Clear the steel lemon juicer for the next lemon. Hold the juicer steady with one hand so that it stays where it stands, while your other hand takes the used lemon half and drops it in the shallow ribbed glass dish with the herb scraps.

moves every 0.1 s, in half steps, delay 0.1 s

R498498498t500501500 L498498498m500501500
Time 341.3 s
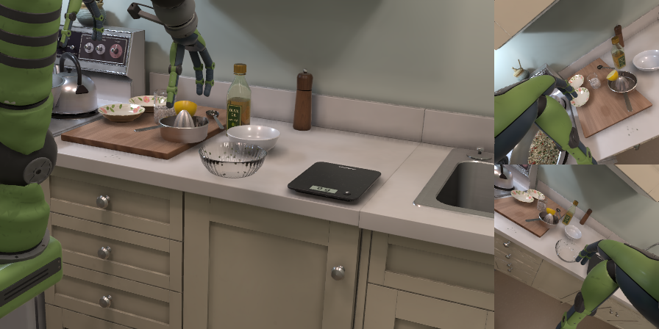C518 R473587630500600500541500591118t515472641i523610644m506610644e429499524 L398576727500600500459500409118t515527641i523390644m506390644e312506644

R497498508t500503501i500498500m500499500 L500500498500504500500t500497501i500502500
R496500525500502500500t500507502i500495501m500497500 L502504498502508500500t500487505i499509502m500505501
R493502550502506502500t500505502 L506510497504518499500t500496501i500505500m500505500
R493502574502508502500t500502501m500497500 L510514497504526501500t500494502i500502500m500502500
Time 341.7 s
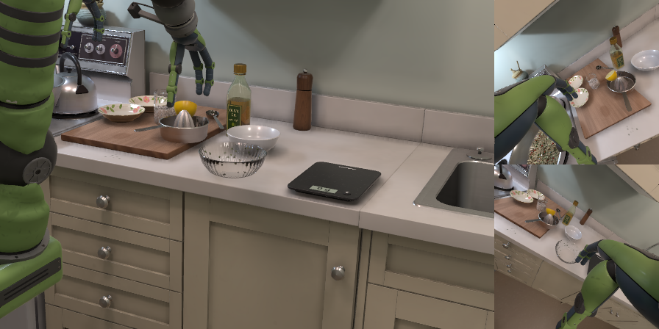C518 R472587635499600500542500591114t515478643i523606645m506608644e431498527 L399577727500600501454501411109t515519644i523396645m506394644e312506645

R490504596503510504500t500498500i500500499 L514518496504534501500t500488503i500506501m500504500
R488504611503510504500t500499500i500503499 L516522496506538501500t500499500i500502500m500504500
R487506619505512503500i500502499 L516524496506542499500t500500498i500503499
R488506621505512503500t500507502i500497501m500498500 L517522493506542499500t500504497i500500498m500504499
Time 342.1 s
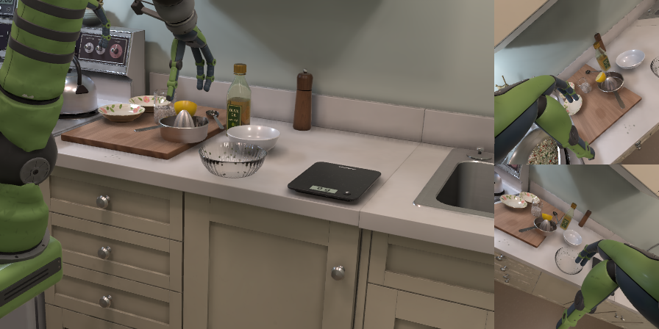C518 R471588654497600501548500588115t515477643i523608644m506607644e443500542 L402581727499600505435503424102t515516644i523399645m506398644e310508648

R486508621505512503500t500501500i500497500m500497500 L518522495506542499500t500500498i500502499m500505499
R486508621505512503500t500505502i500495501 L518524495506542501500t500498502i500505500m500505500
R486508621505512503500t500512503i499491501m500494500 L518526495506544501500t500495500i500506500m500505500
R488510621505512503500t500501499i500497499m500497500 L518526495506544501500t500494500i500506500m500505500
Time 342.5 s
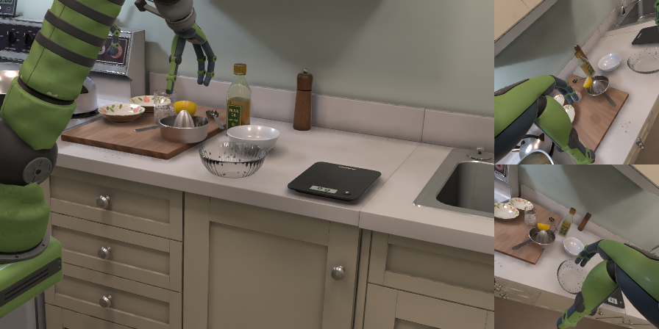C518 R469590674495600503554500584107t515481644i523603644m506604644e454504556 L405585726500600508419505442098t515516644i523402644m506403643e308510652

R488512621504512501500t500499498i500503499m500499500 L518526495506542499500t500495499i500505500m500505500
R488512621504512501500t500502500i500498500m500497500 L518526495506542499500i500505500m500505500
R488512621505512503500t500498499i500498500m500497500 L519526495506542499500i500505500m500505500
R487514619507512503500t500505501i500494500 L519528495506544501500t500498498i500505500m500505500
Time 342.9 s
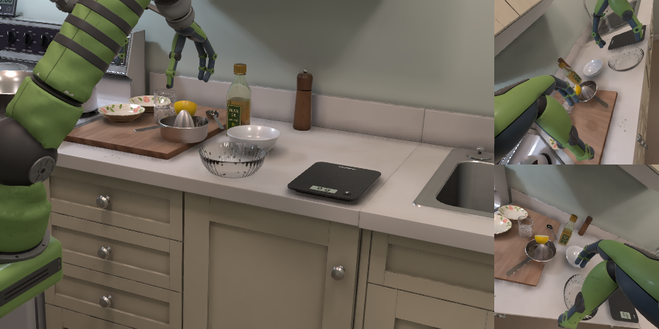C518 R467592700493600506561500579097t515487645i523598644m506599644e461514582 L409591726503599512405507470088t515513645i523410644m506410643e305517661

R487516619507514503500t500513501i500490500m500494500 L519528495506544501500t500490499i500505500m500505500
R487518619504512501500t500498499i500501500m500499500e493566614 L519526495506542501500t500490501i500505500m500505500
R487520619504512501500t500496501i501500500m500498500e487574615 L521528495506542499500t500490502i500505500m500505500
R489524619505512503500t500493499i500501500m500499500 L523530495506542499500i500505500m500505500
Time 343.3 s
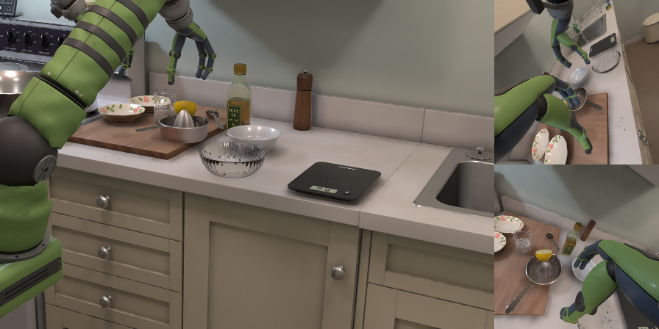C518 R465595720491599508567500575089t515491645i523594644m506596644e460522598 L413595726506599515400507494072t515503644i523415644m506415643e305523668

R487526617505512503500t500499501i500500499m500499500 L523532495506542501500t500495501i500505500m500505500
R489530617505512503500t500501500 L523530495506542501500t500495500i500505500m500505500
R488536609504512501500i500501500 L525532494506542501500t500495500i500505500m500505500
R490540598504510501500 L525534494506542501500t500495500i500505500m500505500
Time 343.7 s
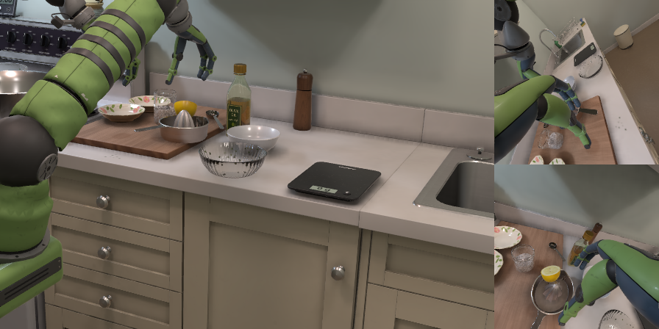C518 R463602745489599511573501568094t515486645i523596644m506595644e452542623 L418602725510598517403506524057t515494646i523422644m506422643e307535678

R491538576504508501500 L527536494506544501500t499495500i500505500m500505500
R496532553 L529536494506544501500i500505500m500505500
R496520529504504499500 L531540493506542501500t500493501i500504499m500502500
R499510510 L535542493506542501500t500485501i500509498m500505499
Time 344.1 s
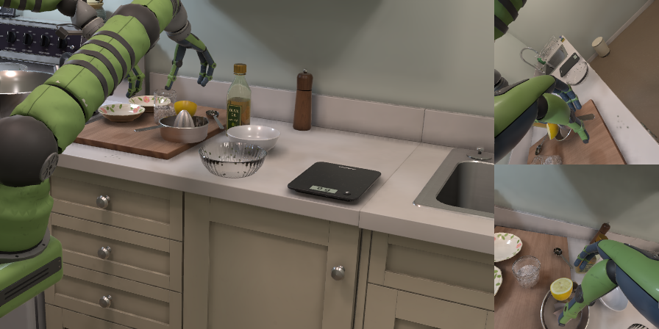C518 R461608757489599512576500565095t515485645i523595644m506595644e444557635 L424609725514597518414504550045t515488646i523428643m506428643e313546684

L537544492506540501500t500502500i501500500m500501500
L540546494506538501500
L538542494506530499500
L534536495504522499500i500499501
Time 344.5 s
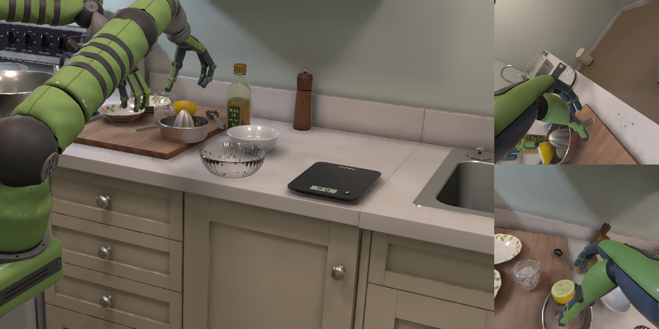C518 R462609757489598513576500565095t515485645i523595644m506595644e444557635 L430617724518597517427501568043t515488647i523429643m506429643e320554687

L521522495502514500500
R497498496
L502502498
hold
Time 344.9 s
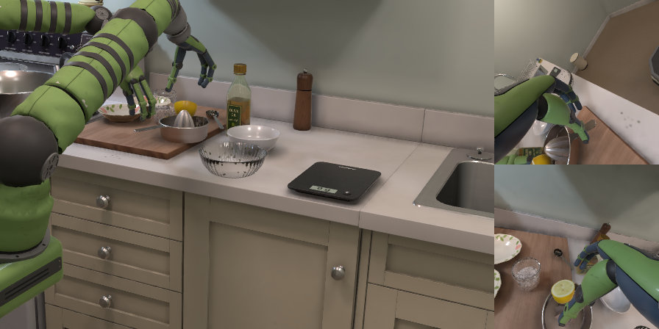C518 R462609757489598513576500565095t515485645i523595644m506595644e444557635 L434621724520597517433501574046t515490646i523429644m506429643e327560688

hold
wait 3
R497496494 L497496496
hold
L497496496
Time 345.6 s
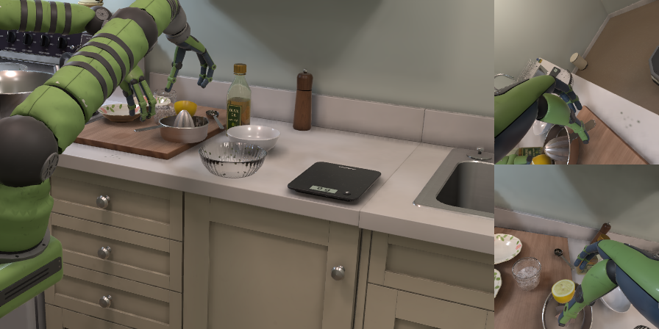C518 R461608757489598513576500565095t515485645i523595644m506595644e444556635 L434621724519597517432501574046t515490646i523429644m506429643e327560688

R499496496
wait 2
R500506498 L502510502t500497500i500504500m500503500
R500518500 L507526503t500498500i500502499m501500500
R500530502 L509540507t500494501i499505499m500502500
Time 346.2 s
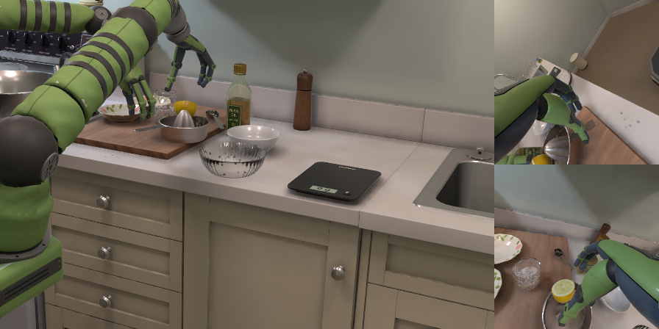C518 R461608757489598514576499565095t515485645i523595644m506595644e444556635 L434621724519597517432501574045t515489646i523429644m506429643e327560688

R498538502 L509544509t500496500i500504500m500504500
R498544502 L509540507t500495500
R498548502 L507532505t500497500i500504501m500504501
R498544502 L504518501502500500500t500495500i500505500m500504500
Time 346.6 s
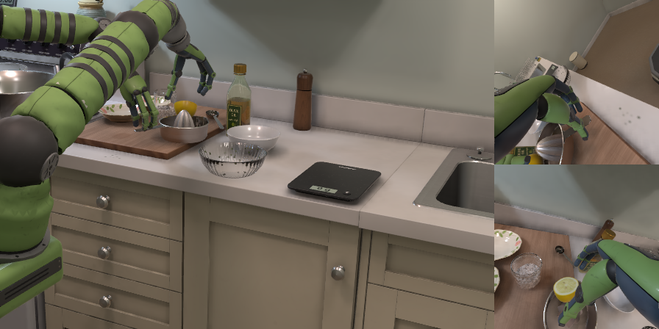C518 R461616758489598513576500565095t515485645i523595644m506595644e444560636 L436630725519597517433501574034t515483647i523435644m506434643e330566689

R498536500t500502500i500498500m500498500 Lt500495500i500506500m500505500
R498530498t500503500i500499500m500499500 Li500506500m500505500
R498524498t500506502i500497500m500498500 Lt500495500i500505500m500505500
R498522500t500505498i500496500m500497500 Lt500495500i500506500m500505500
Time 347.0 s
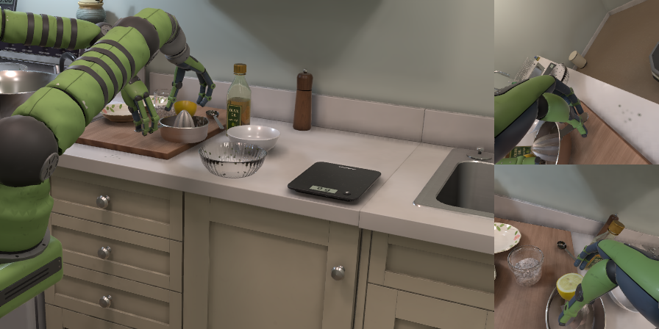C518 R461624759489599513576500565092t515487645i523594644m506594644e445562637 L436632726519597517433500574023t515479647i523441644m506439644e330566689

R498518500t500501500i500499500m500499500 Lt500499500i500502499m500501500
Rt500505499i500497500m500498500 L498498498t500495500i499504498m500501499
Rt500501498i500499500 Lt501490500i499506497m500502498
Rt500501500i500497500m500498500 Lt501487500i498508497m500504498
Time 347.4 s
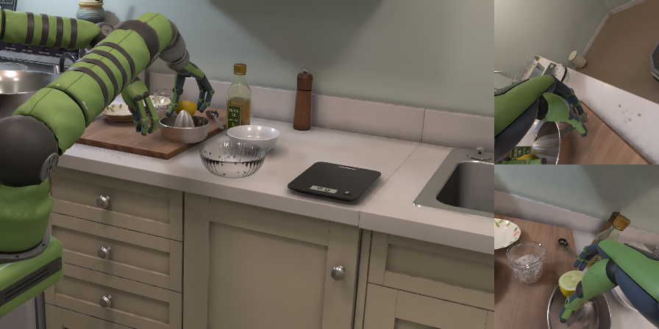C518 R461627759489598513576500565086t515491645i523592644m506592644e444563637 L436631726519597517433500574021t515478647i523443644m506441644e330566689

Rt500497498m500498500
Rt500503500i500493500m500493500 Lt501487500i498509497m500505499
Rt500508500i500489500m500488500 Lt501488500i499509497
Rt500510501i500488500m500488500
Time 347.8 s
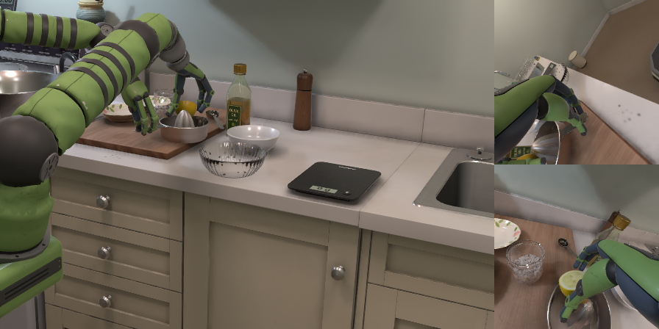C518 R461627759489598513576500565080t515492644i523586644m506587644e444563637 L436632726519597517433500574019t515476646i523443644m506441644e330566689

Rt500497499i500488500m500488500
Rt500501500i500500499m500499499
Rt500506502i500500499m500498498
R497500496t500515504i499500499
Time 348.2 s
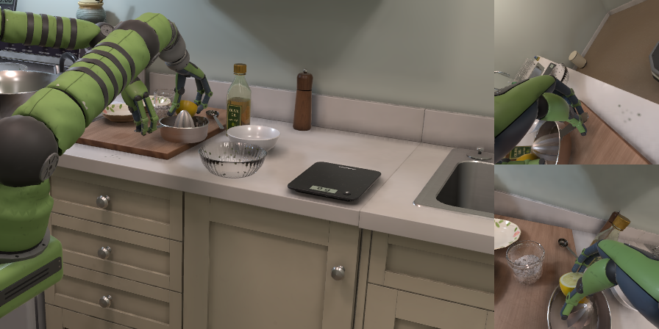C518 R461627759489598514576499565070t515493644i523577644m506579645e444563637 L436632726519597517433500574019t515476646i523443644m506441644e330566689

Ri499496499m500497499
Rt500511502i499494499m500494499
Rt500508501i500493499m500493499
Rm501492499
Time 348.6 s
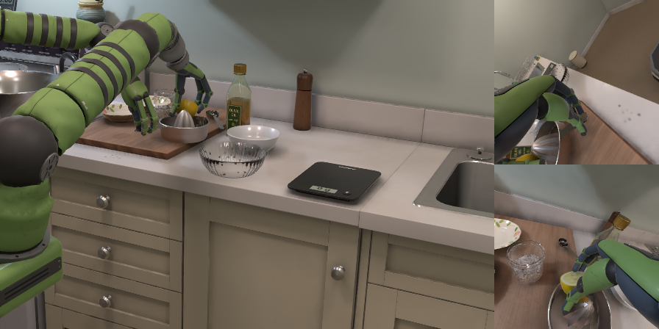C518 R461627759489598514576500565064t515501646i523577643m505582644e444563637 L436631726519597517432500574019t514476646i523443644m506441644e330566689

Ri500496500
hold
R499494496
R499484496
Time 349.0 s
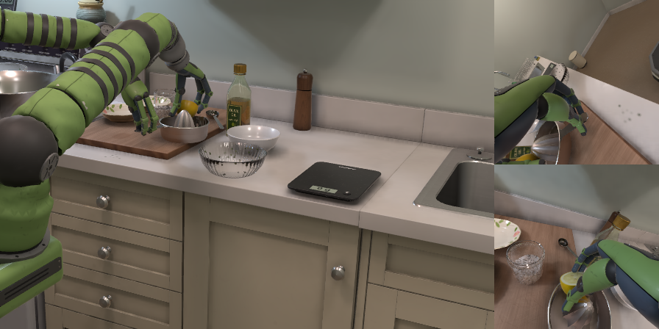C518 R461627759489598514576499565063t515501646i523576643m506581644e444563637 L436631726519597517433500574019t514476646i523443644m506441644e330566689

R501468492
R504450487498500498500e503492495
R512438470495500497500e512472486
R523432448491500493500e522452470
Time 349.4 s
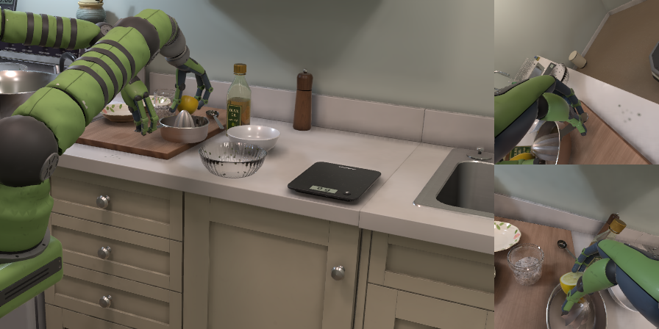C518 R461621758490599513576500565063t515501646i523576643m506582644e446559636 L436631726519597517432500574019t514476646i523443644m506441644e330566689

R533434424488500490500
R543444407484500486500 Lt502488500m500505498
R550462398482500485500
R553476391479500483500
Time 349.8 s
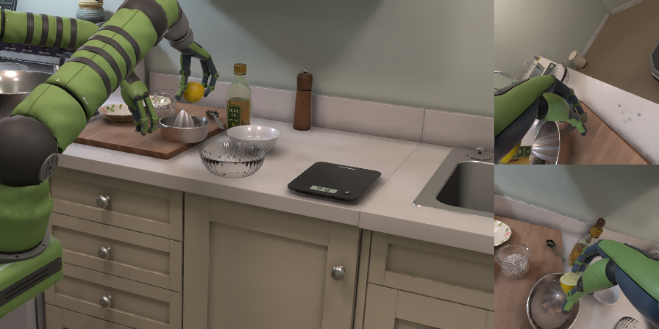C518 R467611746495600507576499565063t515501646i523576643m506582644e450548628 L436631726519597517433500574019t515476646i523443644m506441644e330566689

R550486389479500483500
R552494389480500485500
R552502389480500485500
R552508389480500485500e524460444
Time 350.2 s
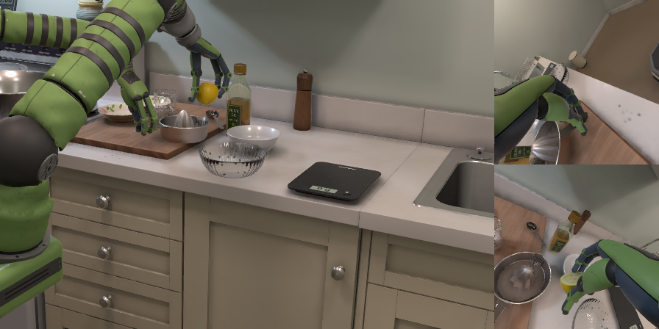C518 R479608723507599493576499565063t515501646i523576643m506582644e456533613 L436631726519597517433500574019t515476647i523443644m506441644e330566689

R551516391479500483500t500506501i499498500e523466448
R551526393482500485500
R544538403482500487500
R540550413484500488500
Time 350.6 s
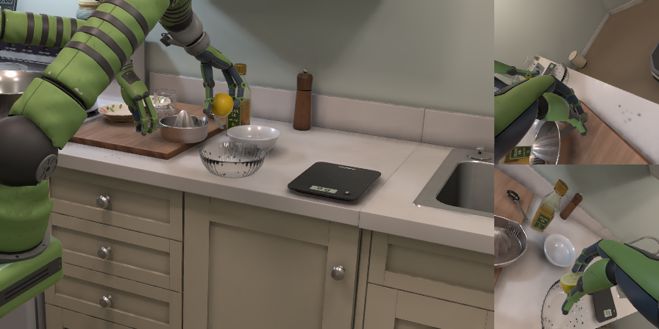C518 R488611705516597482576499565063t515501646i523576644m506582645e459527605 L436631726519597517433500574019t515476647i523443644m506441644e330566689

R529554435488500490500
R518550457
R509534476
R502516490498500500500
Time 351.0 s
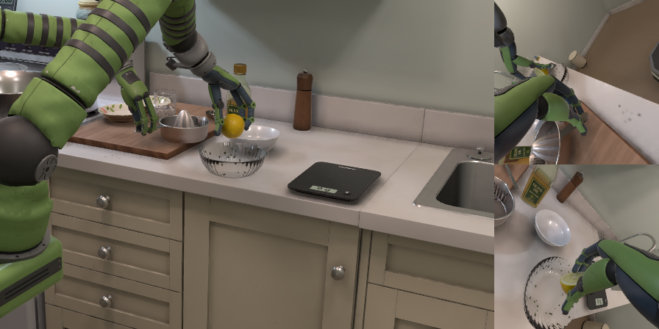C518 R494622692522594475576500565063t515501646i523576644m506582645e461525601 L436631726519597517433500574019t515476647i523443644m506441644e330566689

hold
hold
hold
hold
hold
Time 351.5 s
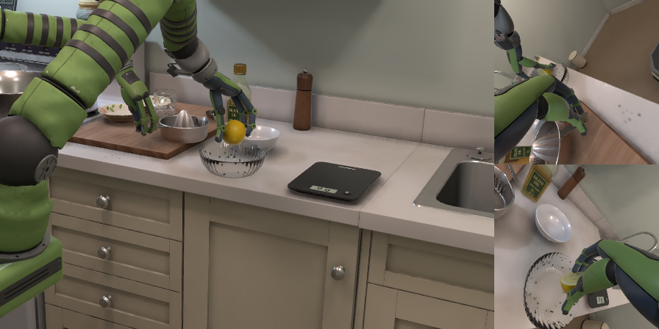C518 R495623691522594474576500565063t515501646i523576644m506582645e462526601 L436631726519597517433500574019t515476647i523443644m506441644e330566689

R498498500
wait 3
R498508498
R498520498
R498540498
R500552498
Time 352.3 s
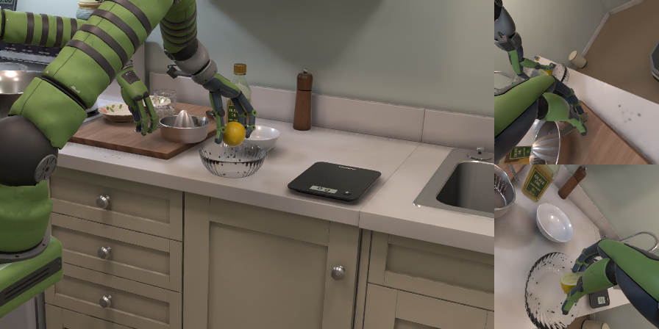C518 R494626691522594474576500565063t515501646i523576644m506582645e462527603 L436631726519597517433500574019t515476647i523443644m506441644e330566689

R500556498
R500548498 Lt503488500
R498538498
R498528498t499504501m500494499
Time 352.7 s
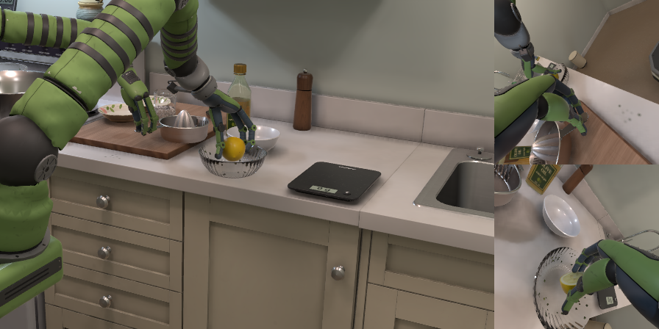C518 R495635691522594474576500565063t515501646i523576644m506582645e463531606 L436631726519597517433500574019t516476647i523443644m506441644e330566689

Rt500501500i500499500m500498499
Rt500499500i500501500m500501500
Rt500499500i500502500
Rt500499500i500503500m500502500
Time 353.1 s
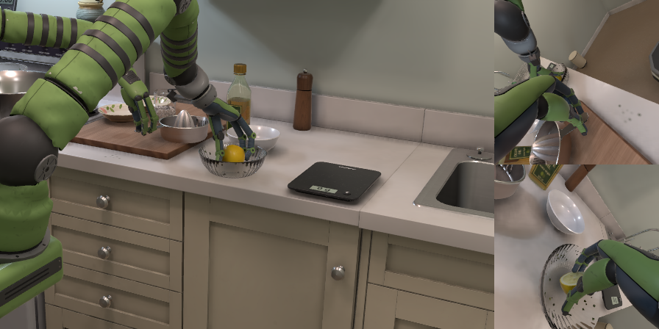C518 R494639691522594474576500565066t515499645i523577644m506583645e463532607 L436631726519597517433500574019t516477647i523443644m506441644e330566689

R498498498t500498500i500503500m500503500
Rt500496499i500504500m500504500
Rt500497499i500504500
R500496498i500506500
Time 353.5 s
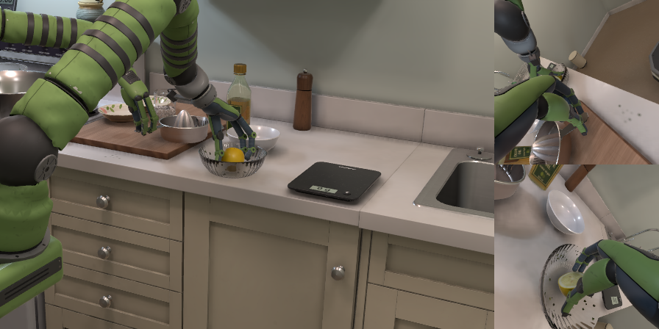C518 R494638691522594474576500565070t515497645i523580644m506586645e463532607 L436631726519597517433500574019t516477647i523443644m506441644e330566689

R498488498
R498476498t500498499i500506500m500502499 Lt501491500i499506498m499504498
R496460501e501492490 Lt500497500i500502499m500501499
R496446503t500497499i500503500m500503499e500488486 Lt500501500i500499500m500499500
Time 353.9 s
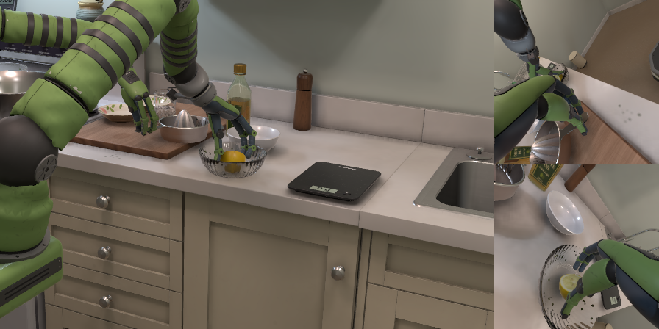C518 R494636691522594474576500565078t515495644i523587644m506588644e462530606 L436631726519597517433500574019t516477647i523443644m506441644e330566689

R492426501t500496499i500503500m500503500e495480481 Lt500502500i500499500
R485410496e488470473 Lt500502500i500498500m500498500
R475404479e484458462 Lt500503500i500498500m500497500
R468408462e483452452 L498496498t500506500i500493500m500494500
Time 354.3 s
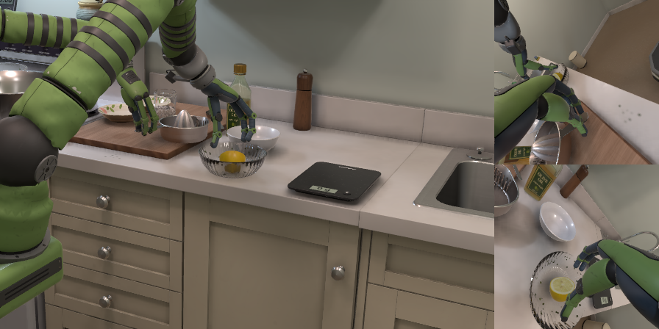C518 R493625692522594474576500565084t515491643i523590644m506591644e461527602 L436631726519597517433500574023t515479647i524441644m506440644e330566689

R463418453e482452448 L498486498t500509500i499491500m500493500
R465432453e485460452 L497472496t500506500
R470450462 L497450496
R480466471 L493430493
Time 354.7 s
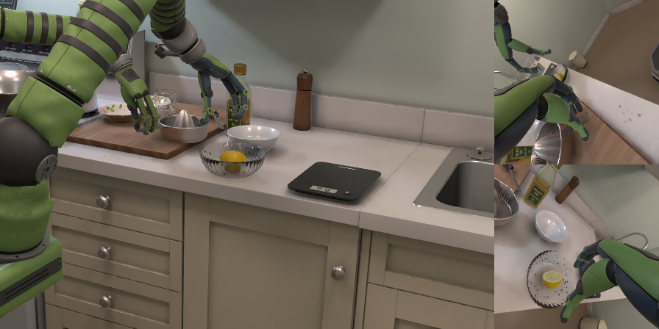C518 R486609683522594475576500566085t515490643i523591644m506591644e458516590 L436628726519597517433500574039t515487647i523432644m506432644e330564689

R489480483 L483412482
R495490491 L469402468e464446489
L453412454e440442491
L443430446
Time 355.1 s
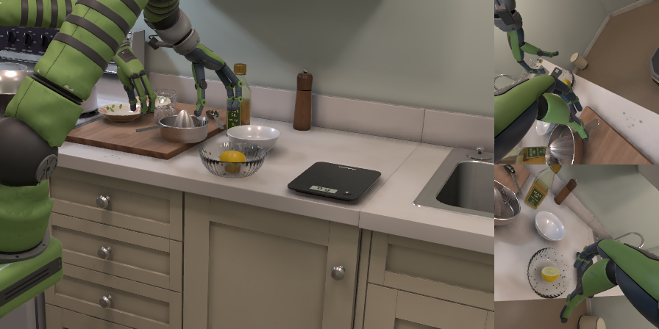C518 R485605681522594474576500565085t515490643i523591644m506591644e457515588 L433613722520596518432500574040t515487647i523432644m506432644e323554687

L448452451
L462468461
L478484477
hold
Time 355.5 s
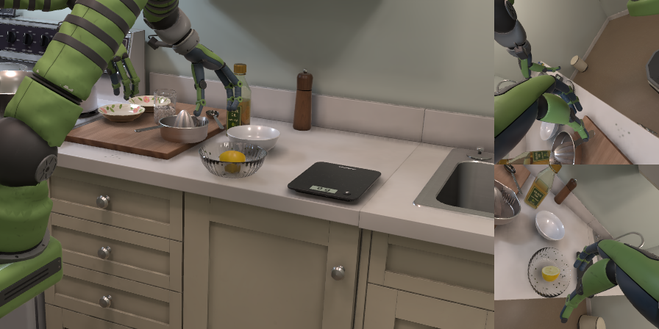C518 R485605681522594474576500565085t515490643i523591644m506591644e457515588 L424605714520596518432500574040t515487647i523432644m506432644e313547684

hold
hold
hold
hold
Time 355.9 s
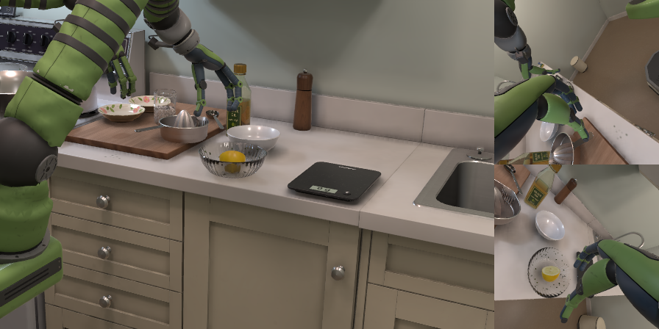C518 R485605681522594474576500565085t515490643i523591644m506591644e457515588 L424604714519597517432500574040t515487647i523432644m506432644e313546684

hold
hold
hold
hold
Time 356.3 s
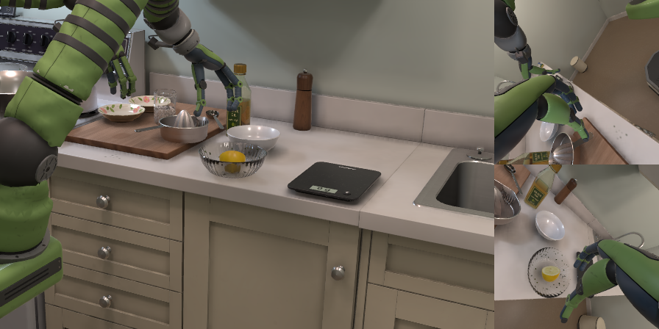C518 R485605681522594474576500565085t515490643i523591644m506591644e457515588 L424604714519597517433500574040t515487647i523432644m506432644e313546684

hold
hold
hold
hold
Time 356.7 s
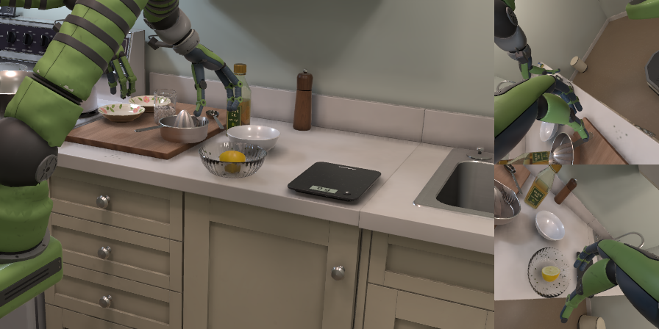C518 R485605681522594474576500565085t515490643i523591644m506591644e457515588 L424604714519597517433500574040t515487647i523432644m506432644e313546684

done
